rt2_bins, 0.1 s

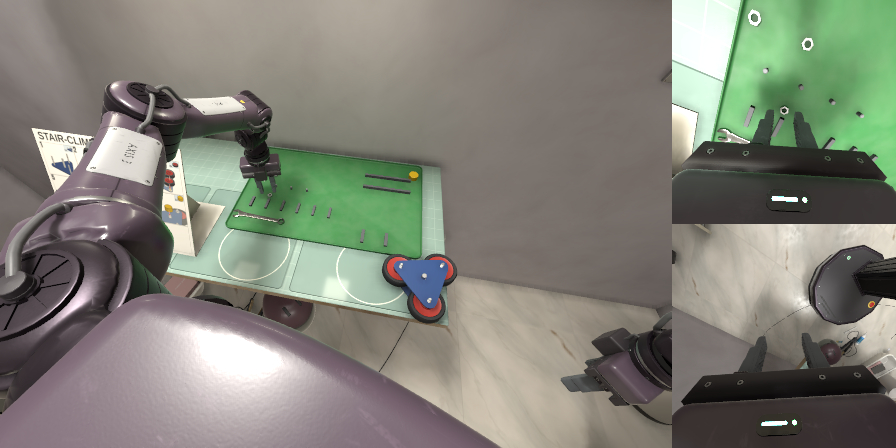R 371 -289 974, 0 1 -100, -82 57 0, 50. L 525 530 841, 0 0 -100, 62 -78 0, 28. Base. Head 30 54. Camera 119 37 1475, 51 29 -81, 50 -87 0

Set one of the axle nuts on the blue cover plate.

0 128 128 128 128 128 128 139 128 128 123 128 128 128 189 128 128 128 128 128
